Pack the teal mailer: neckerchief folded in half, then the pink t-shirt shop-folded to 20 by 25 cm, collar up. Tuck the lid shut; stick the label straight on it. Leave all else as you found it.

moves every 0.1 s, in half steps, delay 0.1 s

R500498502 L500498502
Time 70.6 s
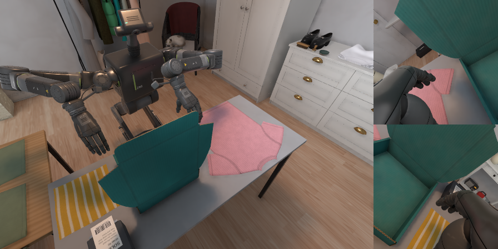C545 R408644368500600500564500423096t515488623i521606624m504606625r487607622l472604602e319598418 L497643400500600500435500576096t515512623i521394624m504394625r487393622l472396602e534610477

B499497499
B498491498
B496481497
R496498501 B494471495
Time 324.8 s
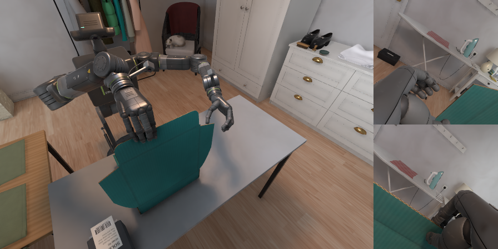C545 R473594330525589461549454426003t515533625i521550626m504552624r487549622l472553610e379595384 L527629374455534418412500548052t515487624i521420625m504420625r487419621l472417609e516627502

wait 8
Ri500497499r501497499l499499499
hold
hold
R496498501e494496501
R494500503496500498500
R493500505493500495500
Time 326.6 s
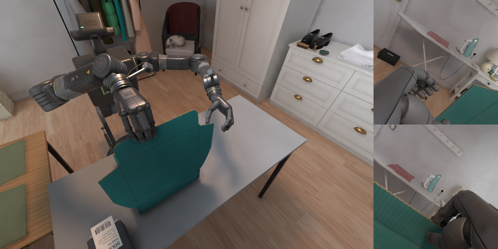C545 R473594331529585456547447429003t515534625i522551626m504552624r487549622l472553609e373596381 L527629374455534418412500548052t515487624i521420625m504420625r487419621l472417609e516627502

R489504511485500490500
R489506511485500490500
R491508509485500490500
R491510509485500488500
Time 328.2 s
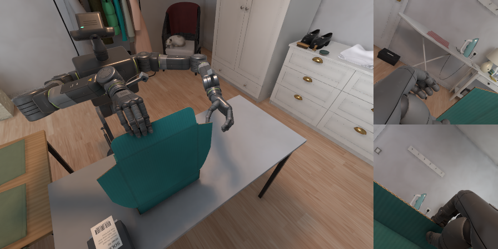C545 R469595335540568439538427443003t515534625i522552626m504552624r487549622l472553610e363600375 L526629374455534418412500548052t515487624i521420625m504420625r487419621l472417609e516627502

R496500501
R496500503496500498500
R496500503493500495500
R496502503491500493500
R496502503491500493500
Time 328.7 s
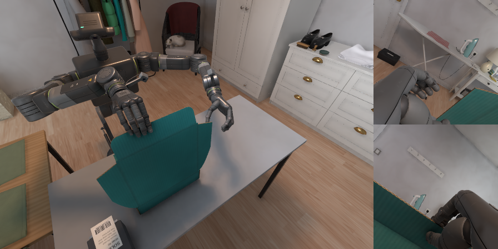C545 R469595336541566438537425445003t515534625i522552626m504552624r487548622l472553610e362601374 L526628374455534418412500548052t515487624i521420625m504420625r487419621l472417609e516627502

R495502505491500493500
R496504503489500493500
R495504505487500492500
R495504505487500492500
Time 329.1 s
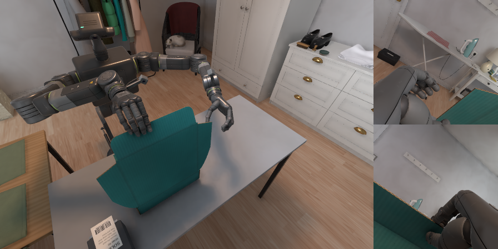C545 R468595337544561434534421450003t515533625i522552626m504552624r487548622l472553610e361603373 L526628374455534418412500548052t515487624i521420625m504420625r487419621l472417609e516627502

R493504505487500490500
R493506505485500490500
R493506505485502490500
R493506505485502490500
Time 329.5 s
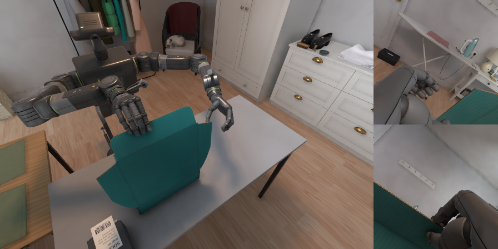C545 R468596338547553429530415456003t515533625i522552626m504552624r487548622l472553610e360606372 L527629374455534418412500548052t515487624i521420625m504420625r487419621l472417609e516627502

R493506505485500490500
R493506505483500488500
R493506505483500488500
R494506503483500488500
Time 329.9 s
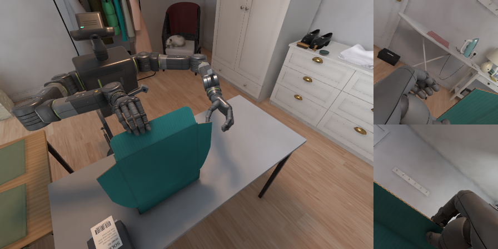C545 R467596339550543425524410464003t515533625i522552626m504552624r487548622l472553610e359610371 L527629374455534418412500548052t515487624i521420625m504420625r487419621l472417609e516627502

R493508505483500490500
R493506505483500490500e499518496
R493506505483500488500
R496506503483500488500
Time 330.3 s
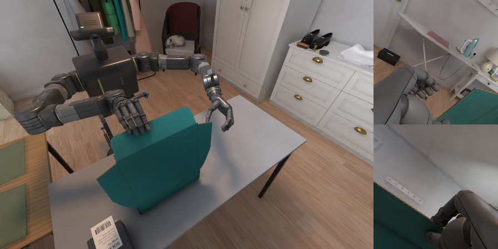C545 R467597340552532421519405474003t515533625i522552626m504552624r487548622l472553610e358614370 L526629374455534418412500548052t515487624i521420625m504420625r487419621l472417609e516628502

R496506503485500488500
R494506503485500490500
R493506505485500490500
R494506503485502490500e504512501
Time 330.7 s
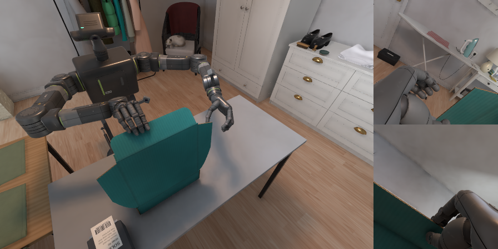C545 R466599340554521419513402483003t515534625i522552626m504552624r487548622l472553610e358617369 L527629374455534418412500548052t515487624i521420625m504420625r487419621l472417609e516627502

R496506503485502488500
R496506503485500490500
R496506503487500490500
R496504503489500493500t503515496r501496498
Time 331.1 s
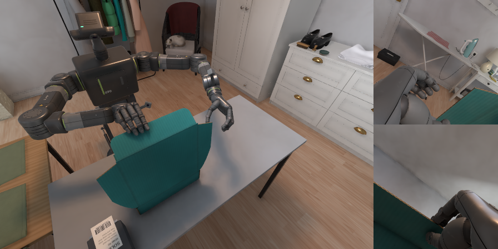C545 R466600341555511417507401492003t515533625i522552626m504552624r487548622l472553610e359620369 L526629374455534418412500548052t515487624i521420625m504420625r487419621l472417609e516627502

R496504503489500493500
R496502503491500493500
R496502501491500493500
R496502501493500493500
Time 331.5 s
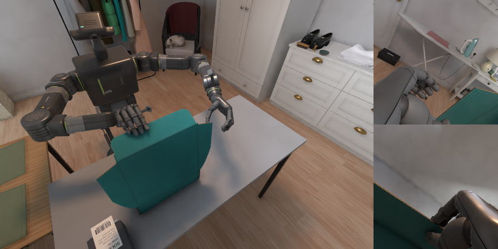C545 R465600342555504417503400498003t515533625i522552626m504552624r488548622l472553610e359622369 L526629374455534418412500548052t515487624i521420625m504420625r487419621l472417609e516627502

R496502501493500495500
R496500501495500495500
hold
R498498500
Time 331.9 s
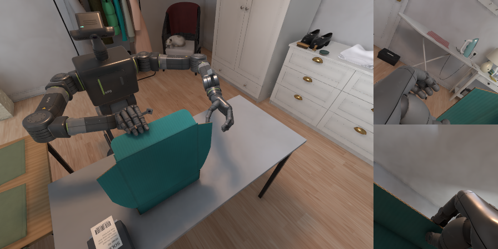C545 R465601342555499417500400501003t515533625i522552626m504552624r488548622l472553610e360623369 L527629374455534418412500548052t515487624i521420625m504420625r487419621l472417609e516627502

hold
hold
R496500501t503514496i499495498m500501500
R496502501496500498500t503513496i499496498
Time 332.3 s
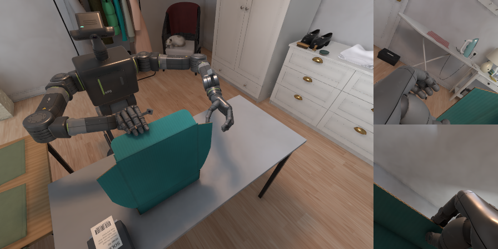C545 R465601342555499417500400501004t515533625i522552626m504552624r488548622l472553610e360623369 L527629374455534418412500548052t515487624i521420625m504420625r487419621l472417609e516627502

R496506503493500495500t502512497
R496508503491500493500t502511497l500499499
R496510503491500493500
R496512503491500493500t502510498i500497499m500501501
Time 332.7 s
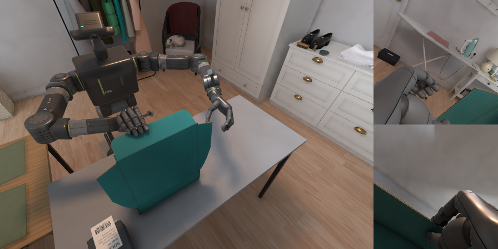C545 R465602342555493417497400506003t515533625i521551626m504553624r488548622l472553609e360625369 L527629374455534418412500548052t515487624i521420625m504420625r487419621l472417609e516627502

R496514501491500493500r500497498
R496514501491500493500
R496516499491500493500e510510501
R496516499489500493500r501496498
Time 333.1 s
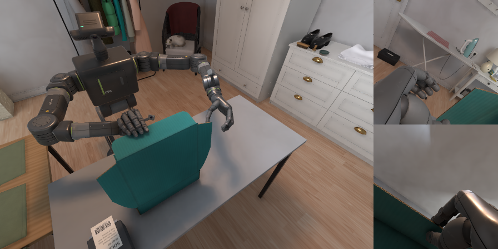C545 R464605343555486417493401512002t515535625i521550626m504554625r487549622l472553609e361628370 L527629374455534418412500548052t515487624i521420625m504420625r487419621l472417609e516627502

R496514499489500493500
R496514499491500493500l500500501
R496516499491500493500
R498516498491500493500
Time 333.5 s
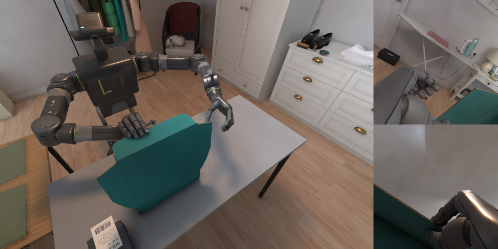C545 R464607343554478419488403519001t515536625i521550626m504554625r487550622l472553610e363630370 L527628374455534418412500548052t515487624i521420625m504420625r487419621l472417609e516627502

R498518498491500493500i500499500l500498499
R499518496493500493500
R499518496493500495500
R499516496493500495500i499497499r501495498
